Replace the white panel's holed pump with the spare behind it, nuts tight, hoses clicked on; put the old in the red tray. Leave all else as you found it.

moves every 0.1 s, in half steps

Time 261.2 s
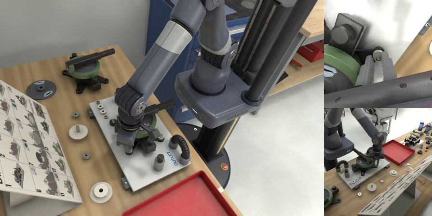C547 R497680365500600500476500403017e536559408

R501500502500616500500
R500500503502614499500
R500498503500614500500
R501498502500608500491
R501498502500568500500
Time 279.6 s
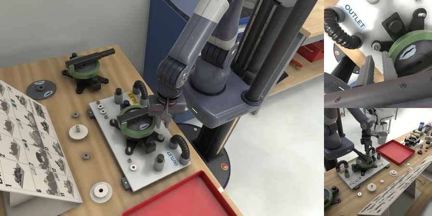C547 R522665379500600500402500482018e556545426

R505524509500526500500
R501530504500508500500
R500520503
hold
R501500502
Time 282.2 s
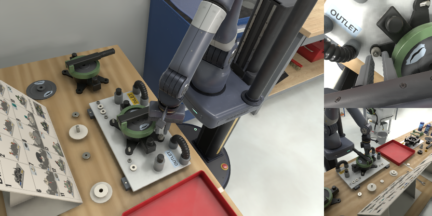C547 R523675380496600501400496499018e553547420

R501488502
R503484503498500494500
R504482502498500491500
R504488502498500494500
hold
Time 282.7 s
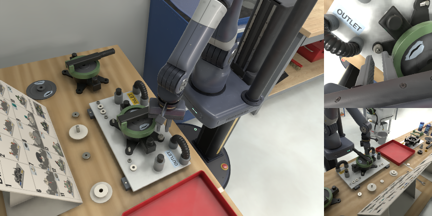C547 R523671380500600499400500499018e554546423

hold
hold
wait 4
R498506501
R501514502
R501520502
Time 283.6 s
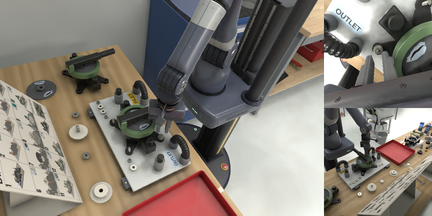C547 R524673380500600499400500499018e553547422

R501522502
R498524501
R497524503
R498520504
R498516501
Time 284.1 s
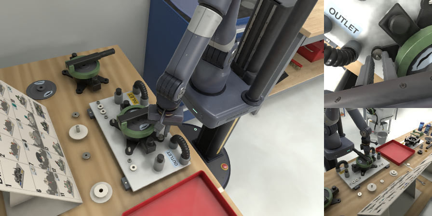C547 R523680380500600500400500499017e550549418

R498514501
R498512501
hold
hold
R500498503
R500494503500500500483
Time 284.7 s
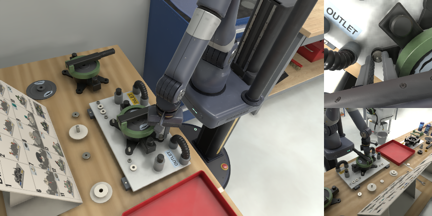C547 R523681380500600500400500499018e549550416

R500492503
hold
R498498501
hold
hold
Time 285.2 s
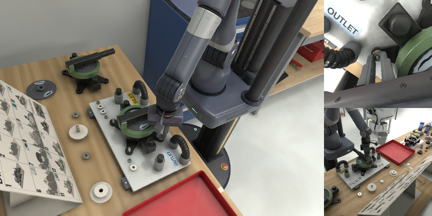C547 R523680380500600500400500499012e549550417

hold
hold
R498500501500492500500
R498500501500454500500
R498500501500412500500
R498500501498392501500
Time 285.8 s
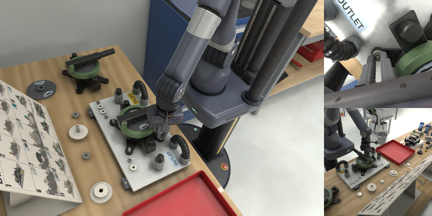C547 R523680380501600500406501466012e549550417

R500500503498390501500
R500500503498392501500
R500500503500392500500
R500500503500392500500
R500500503500390500500
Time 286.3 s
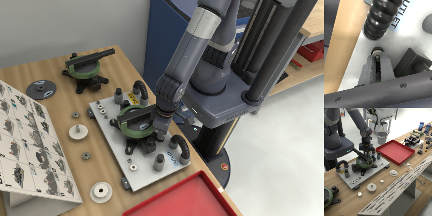C547 R523680380500600500481500402012e549550417

R500500503500390500500
R500500503500392500500
R500500503498392501500
R500500503498392501500
R501500504500392500500
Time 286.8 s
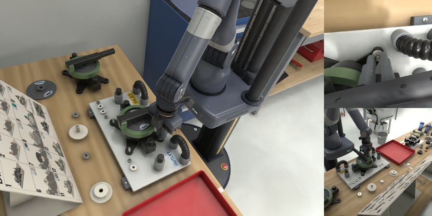C547 R523680380500600500575500434012e549550417

R501500504500392500500
R499500506500390500500
R498500504500392500500
R498500504500390500500
R498500504500392500500
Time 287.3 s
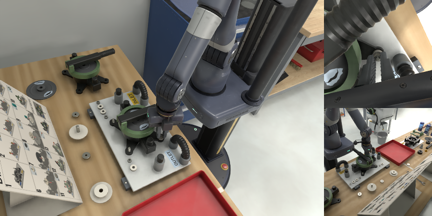C547 R523680380501600500595500530012e549550417

R498500504498390501500
R498500504498392501500
R498500504498390501500
R498500504498390501500
R498500504498390501500
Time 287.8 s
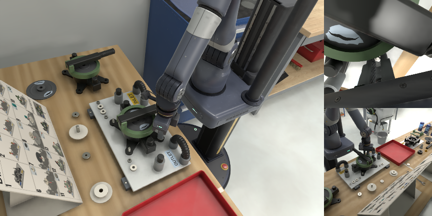C547 R524680380501600500522500597012e549550417

R498500504500392503500
R498500504498392501500
R497500503498400501510
R497500503500436500506
R497500503500476500500
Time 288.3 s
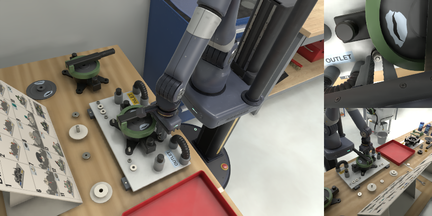C547 R523680380501600500439500579018e549550417

hold
R501498502500508500500
R501498502500550500500
R500500503500592500500
R500500503500612500500
